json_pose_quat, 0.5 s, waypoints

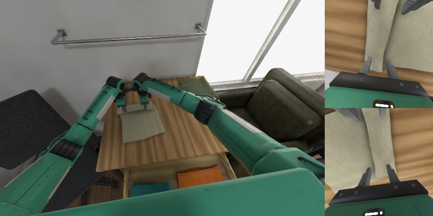R 712 18 856, 11 0 -99, 99 4 10, 46. L 710 151 855, 11 0 -99, -99 -4 -11, 43. Base. Head -9 49. Camera 134 -11 1475, 65 -10 -75, -15 -99 0
{"right": {"position": [0.712, 0.018, 0.856], "rotation": [0.039, 0.692, 0.720, 0.036], "gripper": 0.046}, "left": {"position": [0.710, 0.151, 0.855], "rotation": [0.036, -0.718, 0.693, -0.040], "gripper": 0.043}, "base": [0.000, 0.000, 0.000], "head": [-0.149, 0.851]}

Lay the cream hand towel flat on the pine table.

{"right": {"position": [0.717, 0.018, 0.823], "rotation": [0.036, 0.692, 0.720, 0.038]}, "left": {"position": [0.713, 0.150, 0.823], "rotation": [0.035, -0.717, 0.695, -0.039], "gripper": 0.045}, "head": [-0.147, 0.849]}
